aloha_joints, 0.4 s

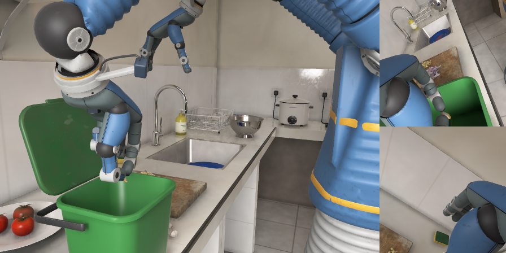R joints 132 7 63 84 98 64 -105, 728 73 450, 0 0 -100, 100 0 0, 154, tips 26 -17 196, 37 167 199, 7 168 200, -22 168 194. L joints 133 22 -37 85 -132 74 36, 560 593 220, 0 0 -100, -26 97 0, 0, tips 29 -56 176, 33 -92 178, 11 -71 104, -19 -68 93. Torso joints 331. Camera 197 1092 446, 38 -91 -19, -92 -39 2
[2.322, 0.388, -0.645, 1.480, -2.305, 1.292, 0.637, 0.00, 0.029, -0.056, 0.176, 0.033, -0.092, 0.178, 0.011, -0.071, 0.104, -0.019, -0.068, 0.093, 2.305, 0.115, 1.096, 1.470, 1.713, 1.118, -1.839, 1.00, 0.026, -0.017, 0.196, 0.037, 0.167, 0.199, 0.007, 0.168, 0.200, -0.022, 0.168, 0.194, 0.331]

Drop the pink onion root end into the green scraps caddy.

[2.322, 0.388, -0.645, 1.480, -2.305, 1.292, 0.637, 0.16, 0.030, -0.040, 0.178, 0.031, -0.111, 0.178, 0.011, -0.070, 0.117, -0.018, -0.066, 0.103, 2.305, 0.115, 1.096, 1.470, 1.713, 1.118, -1.839, 1.00, 0.026, -0.017, 0.196, 0.037, 0.167, 0.199, 0.007, 0.168, 0.200, -0.022, 0.168, 0.194, 0.331]
